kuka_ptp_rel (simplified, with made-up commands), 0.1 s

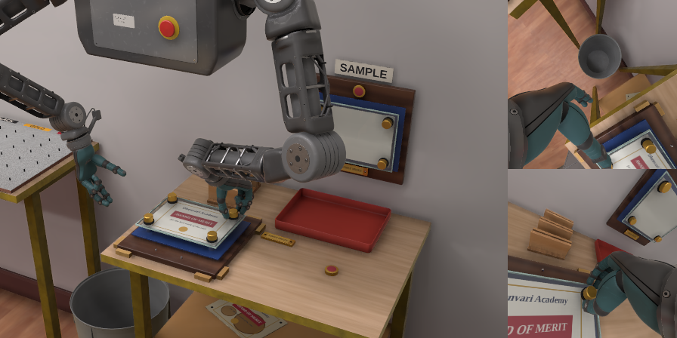R joints -21 26 -65 105 -47 -81 104, 149 -85 74, 0 -1 -100, 91 -43 0, 30, tips 15 24 124, 24 69 125, 7 69 125, -10 41 66. L joints -58 44 -7 115 50 -42 97, 89 241 94, 0 -87 -50, 0 -50 87, 96, tips 15 12 123, 24 -106 124, 6 -106 125, -10 -41 66. Torso joints 611. Base. Camera -1231 -764 1025, 80 36 -47, 42 -91 1

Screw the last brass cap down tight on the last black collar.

R: PTP_REL {A1 2.16, A2 3.43, A3 -2.22, A4 1.34, A5 1.07, A6 5.36, A7 -5.23}
R: GRIP(20.2)
R: SET_thumb({thumb_x 0.0, thumb_y 6.9, thumb_z 0.0})
R: SET_index({index_x 0.0, index_y -8.0, index_z 0.0})
R: SET_middle({middle_x 0.1, middle_y -7.5, middle_z 0.3})
L: PTP_REL {A1 -0.08, A2 0.03, A3 0.03, A4 0.00, A5 0.02, A6 0.04, A7 -0.02}
